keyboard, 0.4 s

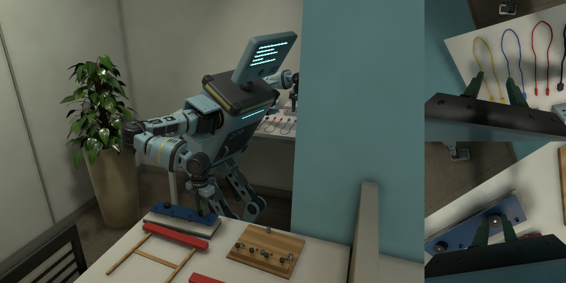R -76 736 1067, 0 100 0, 76 0 -65, 27. L 503 616 1928, 0 100 1, -61 -1 79, 50. Base. Camera 1547, -2 38 92, 100 5 0

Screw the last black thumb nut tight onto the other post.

R> e47 x10
